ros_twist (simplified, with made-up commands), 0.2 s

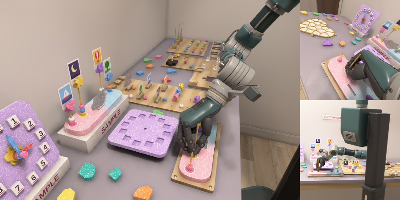R 460 27 864, 6 27 -96, 100 -7 4, 0, tips 17 41 123, 23 49 124, 7 57 126, -10 40 58, -21 40 53. Base. Camera 669 381 1255, -20 -83 -52, -97 23 1

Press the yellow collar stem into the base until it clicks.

twist: {linear: {x: 0.002, y: 0.001, z: 0.013}, angular: {x: 0.00, y: 0.00, z: 0.00}}
gripper: {position: 0.000}
thumb: {thumb_x: 0.000, thumb_y: -0.005, thumb_z: 0.002}
index: {index_x: 0.000, index_y: 0.000, index_z: 0.000}
middle: {middle_x: 0.000, middle_y: 0.000, middle_z: 0.000}
ring: {ring_x: 0.000, ring_y: 0.000, ring_z: 0.000}
little: {little_x: 0.000, little_y: 0.000, little_z: 0.000}
cmd_vel: {linear: {x: 0.000, y: 0.000}, angular: {z: 0.00}}
